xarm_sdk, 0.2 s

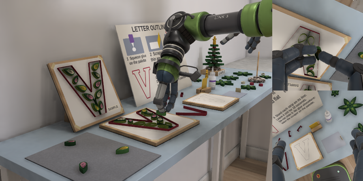R 446 -188 205, 63 5 -78, -22 -95 -24, 126, tips 0 -75 146, 12 74 147, -12 74 147. L 387 306 64, 9 8 -99, -39 92 4, 3, tips 0 10 130, 12 -10 130, -12 -10 131. Base. Camera -153 919 330, 70 -67 -24, -69 -72 -1
right.set_servo_cartesian([446.0, -188.4, 205.0, -162.8, -35.7, -23.2])
right.set_gripper_position(850)
right.move_thumb(0.0, -74.9, 145.6)
right.move_index(11.5, 73.6, 146.7)
right.move_middle(-11.5, 73.6, 146.7)
left.set_servo_cartesian([386.8, 305.6, 64.2, 177.5, 6.7, -157.6])
left.set_gripper_position(19)
left.move_thumb(0.0, 10.2, 129.6)
left.move_index(11.5, -9.9, 130.2)
left.move_middle(-11.5, -9.5, 130.9)
base.move(0.0, 0.0, 0.0)

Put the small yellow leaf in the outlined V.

right.set_servo_cartesian([446.3, -188.5, 204.8, -162.8, -35.8, -23.2])
left.set_servo_cartesian([392.6, 291.8, 50.5, 175.1, -4.2, -156.5])
left.set_gripper_position(0)
left.move_thumb(0.0, 8.5, 128.6)
left.move_index(11.5, -8.7, 129.8)
left.move_middle(-11.5, -7.5, 130.1)
base.move(0.0, -0.1, 0.0)
